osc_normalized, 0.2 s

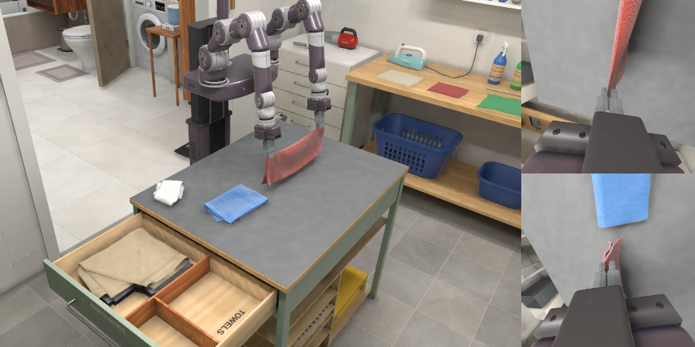R 439 -279 1013, 20 -5 -98, -98 -1 -20, 5. L 444 88 1015, 20 -5 -98, -98 1 -21, 5. Base. Camera 1362 -1584 1911, -51 69 -52, 79 61 4

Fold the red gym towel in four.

[0.204, 0.003, -0.018, -0.004, -0.050, -0.002, 0.86, 0.207, -0.001, -0.012, -0.006, -0.048, -0.001, 0.86, 0.000, 0.000, 0.000]
